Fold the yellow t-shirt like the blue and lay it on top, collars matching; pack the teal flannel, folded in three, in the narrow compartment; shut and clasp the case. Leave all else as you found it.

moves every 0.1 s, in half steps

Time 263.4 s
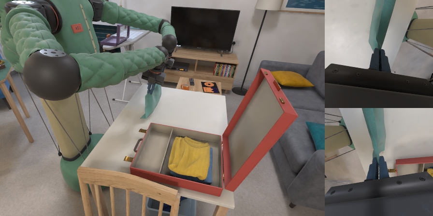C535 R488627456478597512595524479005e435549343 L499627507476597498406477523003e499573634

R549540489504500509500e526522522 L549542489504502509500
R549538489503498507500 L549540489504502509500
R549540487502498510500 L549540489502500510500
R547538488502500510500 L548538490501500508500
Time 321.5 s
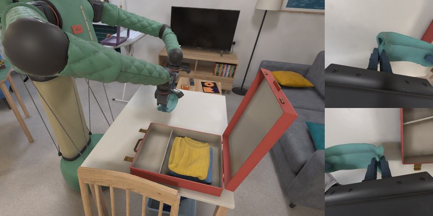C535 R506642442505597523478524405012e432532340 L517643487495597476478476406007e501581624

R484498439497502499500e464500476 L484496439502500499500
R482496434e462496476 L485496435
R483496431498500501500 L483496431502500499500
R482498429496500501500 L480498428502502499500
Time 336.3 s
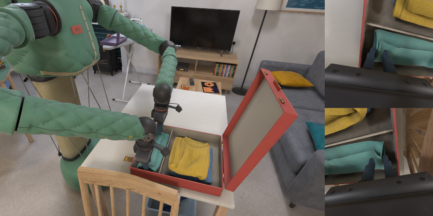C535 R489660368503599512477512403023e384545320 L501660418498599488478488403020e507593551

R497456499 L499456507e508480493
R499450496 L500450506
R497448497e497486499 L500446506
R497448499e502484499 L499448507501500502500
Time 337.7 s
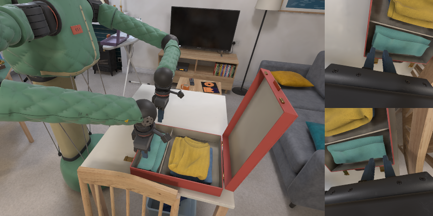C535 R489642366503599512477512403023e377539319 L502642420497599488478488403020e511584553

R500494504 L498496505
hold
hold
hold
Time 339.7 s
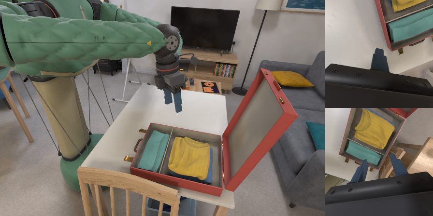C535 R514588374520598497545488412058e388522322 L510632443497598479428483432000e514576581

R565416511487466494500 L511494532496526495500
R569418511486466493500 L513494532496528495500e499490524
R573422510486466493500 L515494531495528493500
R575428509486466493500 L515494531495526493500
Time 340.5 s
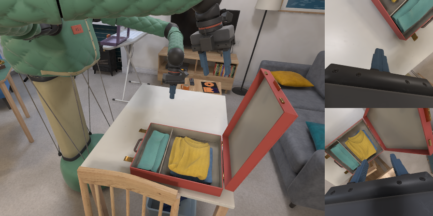C535 R546559376532594492580469448058e411509332 L516631455496596474407487466000e513573595

R582458506486470493500e575488541 L515494520496524495500
R581466504486472493500e575492543 L512496519498524494500
R578474501487474494500e571496543 L511496517498522494500
R574482496489476494500e570504541 L510496515496520495500
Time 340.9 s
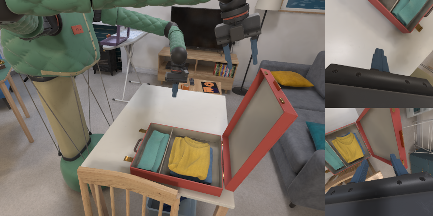C535 R564552376537592491587462470058e423506339 L520631458495596472402490484000e513572599

R565494495494486496500e565510538 L510496513496520495500
R560504493497494497500e566512540 L509496511496518495500
R557514492497496499500 L508496510496516495500
R550518491 L508498510499516496500
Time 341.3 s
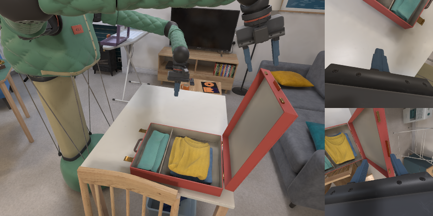C535 R578553374539592491589460478058e433507346 L522631460494595470400493497000e512571602

R545520493497498499500 L508498510499514496500
R538520493 L507496508497512497500
R521510498
R505502502 L499496503
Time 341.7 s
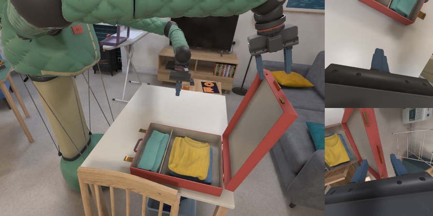C535 R586558372539592491589460479058e439510350 L524631461493595469400495506000e512571604

hold
hold
R509524501500500500494
R521550498e538530526
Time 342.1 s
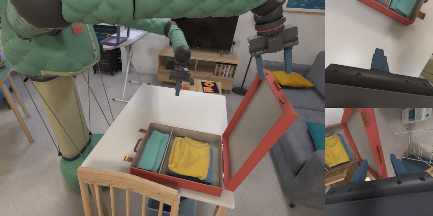C535 R587560372540591491589459479058e440511350 L523631461493595469400495506000e512571604

R525560497
R521546498499500498494
R513536499
R507522501
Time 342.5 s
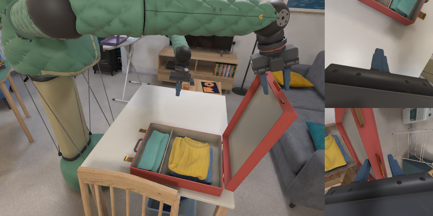C535 R592572371540591491589459479046e444516352 L524631461493595469400495506000e512571604

R503514501500500500500
R501506502
R501500502
R499498503500500500497
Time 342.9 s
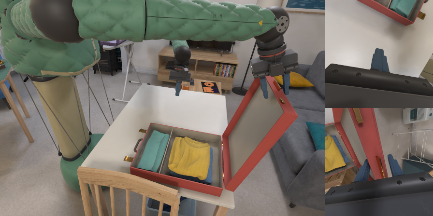C535 R593574370540591491589459479046e445517352 L524631461493595469400495506000e512571604

R499498503
hold
R497496503
hold
hold
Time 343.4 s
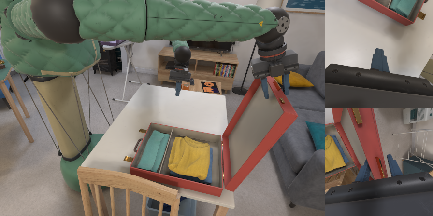C535 R593574370540591491589459479043e445517352 L524631461493595469400495506000e512571604

hold
R489494504
R481492507499500498500
R475488508499500496500
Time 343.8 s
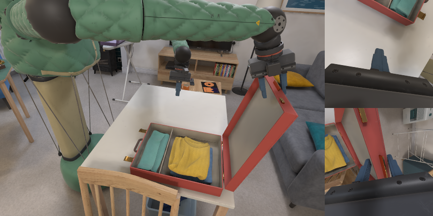C535 R591574371540591491589459479043e443517351 L524631461493595469400495506000e512571604

R470488510e497496499
R465488510499500498500e491498495
R461490511499500496500e490502491
R457492511
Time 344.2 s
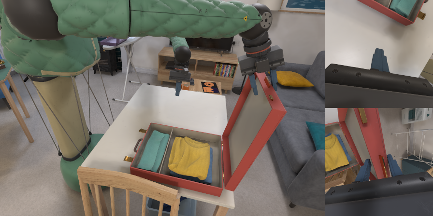C535 R583572373543590490587456480043e437515346 L524631461493595469400495506000e512571604

R455492512499500496500
R451492513
R448494515500500496500
R444496516500500496500
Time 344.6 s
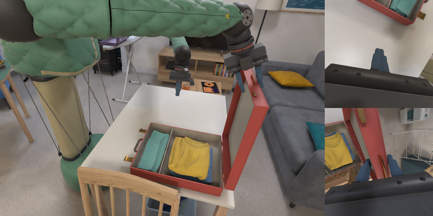C535 R573571375546588489586453480043e428514340 L524631461493595469400495506000e512571604

R441496515499500496500e474504483
R441498515499500496500e474500484
R439500516499500496500
R438504516499498496500
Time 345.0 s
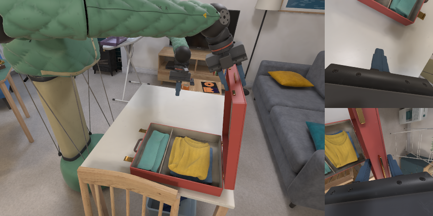C535 R561572378548587488584450480043e418514335 L524631461493595469400495506000e512571604

R438506516500498496500
R438508516500500494500
R438510516498500494500e470510484
R439512516499500496500e473508487
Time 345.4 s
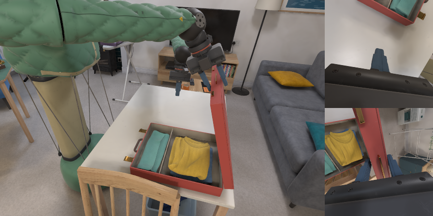C535 R547574381552584487582446481043e408516329 L524631461493595469400495506000e512571604

R444514516499500496500e476510488
R444516516499500496500
R446516515500500496500
R448520515500500496500
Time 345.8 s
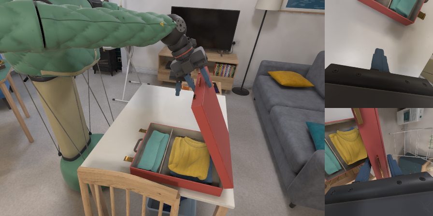C535 R536579384555582487580443481043e399519326 L524631461493595469400495506000e512571604

R451520513499500496500
R455518512499500496500
R460516512499500496500
R461518511499500496500
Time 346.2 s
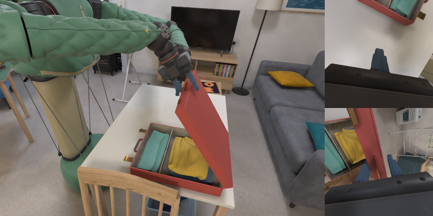C535 R527583386558580486578441482043e392523323 L524631461493595469400495506000e512571604

R466518512
R470516510499500498500e495506498
R473512509500500496500
R477510507
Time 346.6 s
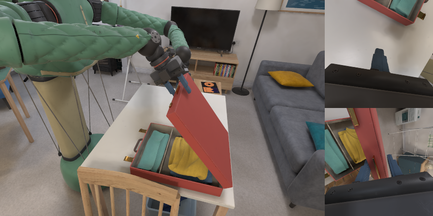C535 R521587387560579486577439482043e387525322 L524631461493595469400495506000e512571604

R481508506
R489504504
hold
hold
hold
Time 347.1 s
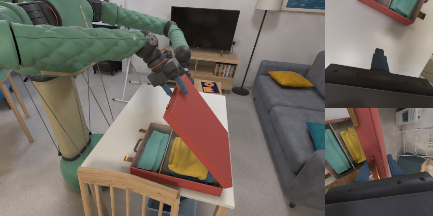C535 R519588388560579486577439482043e386526321 L524631461493595469400495506000e512571604

R494498502499500498514
R491502504
R483510505499500496500
R475516508
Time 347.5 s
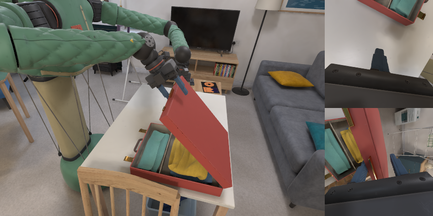C535 R517590388561578485576437482057e384527321 L524631461493595469400495506000e512571604

R465524510499500496500
R463530510499500496500
R460536512499500496500
R461538511499500496500
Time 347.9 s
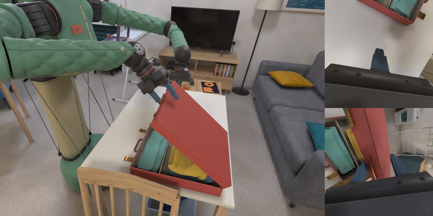C535 R509598390563576485574435483057e380531319 L524631461493595469400495506000e512571604

R461542511499500496500e490516496
R461544511500500494500e490514497
R461546511500500494500e490518497
R461548511498500494500
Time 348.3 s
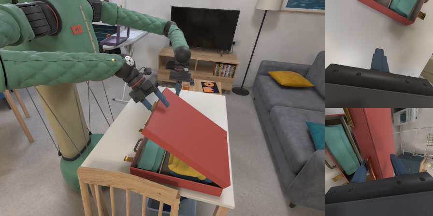C535 R502608392566573484571432483057e375535318 L524631461493595469400495506000e512571604

R465550510499500496500
R467550509499500496500
R471550507499500496500
R473548509500500494500
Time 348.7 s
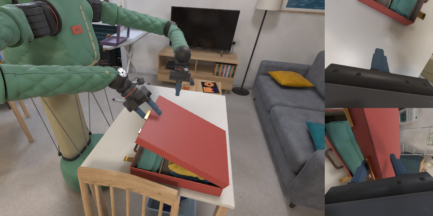C535 R495619393568571483569430484057e373540318 L524631461493595469400495506000e512572604

R475546508
R477546507499498496500
R481542507499498496500
R483540507499500496500e515510500
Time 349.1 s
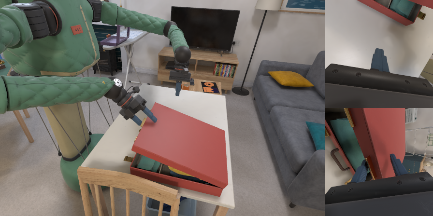C535 R491630394571569484567427485057e372545318 L524631461493595469400495506000e512572604

R483534505499500496500
R483528505499500496500
R481524506
R481518507499500498500
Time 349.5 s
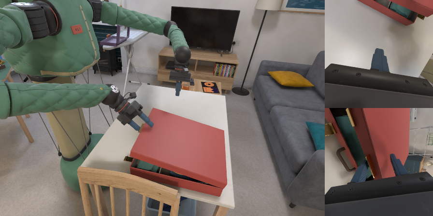C535 R488636395572567483565426485057e372547318 L524631461493595469400495506000e512571604

R485514506499500498500
R487516505499500498500
R489518504499500498500
R491520504499500498500
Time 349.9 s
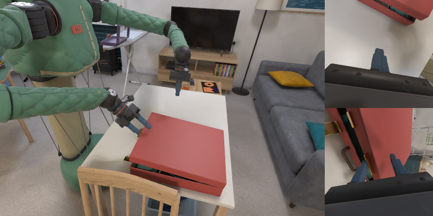C535 R485641396573566483564425485057e372549318 L524631461493595469400495506000e512571604

R494522502499500498500
R497520503
R497520503499500498500
R496518501
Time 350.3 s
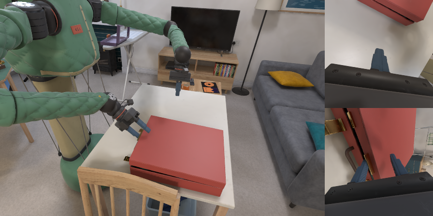C535 R485646396574565483563424485057e373552319 L524631461493595469400495506000e512571604

R496516501499500498500
R496514501
R499514503
R499512503e521504504
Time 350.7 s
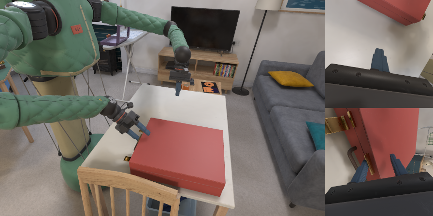C535 R485650396574565482563424486057e375554319 L524631461493595469400495506000e512571604

R499510503e520500503
R498508501
hold
hold
R497498503
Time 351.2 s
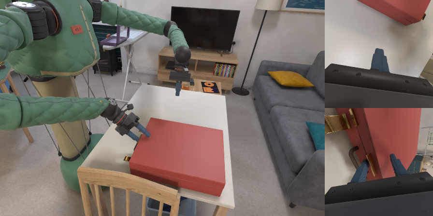C535 R485651396574565482563424486057e376554319 L524631461493595469400495506000e512571604

hold
hold
hold
R477474503499500498540 L496498480
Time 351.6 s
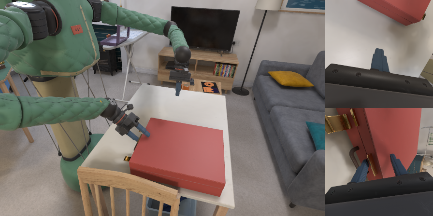C535 R484651396574565482563424486057e376554319 L524631461493595469400495506000e512571604

R456456503500500496540 L495498457503502501500
R454466497500502494540 L493496440
R463488489497502493540 L494496436e513502426
R471500481497502493530 L494500431501500502500e512502418
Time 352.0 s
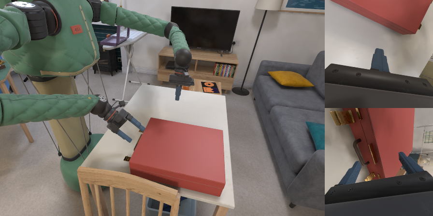C535 R475646394577561481559421486108e366553318 L523631448492595471400494507000e514572592

R473504476498504494500 L497502428
R475508469500504494500 L495504422503500501500
R478508468499504492500 L495504422503500501500
R478508466497504493500 L492504417
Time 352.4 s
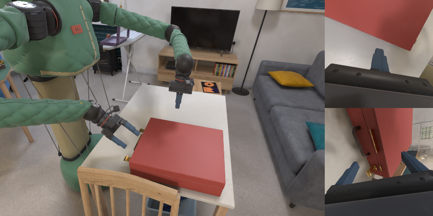C535 R471648387579557478555418485110e357553318 L522633431490596473401492507000e515573574

R483508468497504493500 L492506417501502502500e497506402
R487508468498504494500 L493506419501502502500
R491510473498502494500 L495508422503500501500
R494510474498502494500 L495514422503500501500
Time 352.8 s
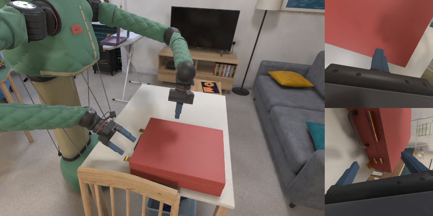C535 R468651380581553475551415485110e352552318 L521635413488596475401490508000e514574555

R494512474 L495518418501500502500
R493512477499502496500 L495522424501500502500e478512401
R494508481499504496500 L495526433501500502500
R498504490 L496524452503500501500
